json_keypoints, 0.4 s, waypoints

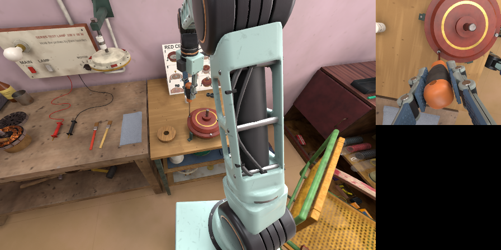R 537 104 226, -1 -1 -100, -80 -61 1, 31. Base. Camera -4 133 669, 62 -2 -78, -4 -100 0
{"arm": {"points": [538.0, 105.8, 346.1, 557.4, 120.0, 225.8, 516.7, 88.9, 226.5]}, "base": [0.0, 0.0, 0.000]}

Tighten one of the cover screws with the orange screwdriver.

{"arm": {"points": [537.8, 107.1, 341.8, 538.8, 116.3, 221.6, 535.3, 95.4, 221.9]}, "base": [-0.1, 0.0, 0.000]}
